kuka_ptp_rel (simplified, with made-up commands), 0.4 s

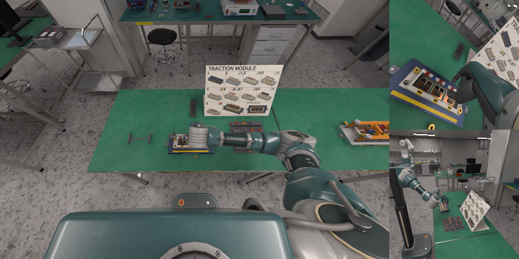R joints 47 32 -86 117 12 -85 85, 434 0 70, 0 1 -100, 100 1 0, 12, tips 15 28 124, 15 65 126, 6 44 74, -10 40 66, -22 39 59. Torso joints 785. Base. Head 0 60. Camera 120 -6 689, 50 0 -87, 0 -100 0

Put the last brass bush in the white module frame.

PTP_REL {A1 0.06, A2 -0.53, A3 -0.06, A4 -0.28, A5 0.00, A6 -0.37, A7 -0.01}
GRIP(11.6)
SET_base({forward 0.0, left -24.4, turn_left -0.01})
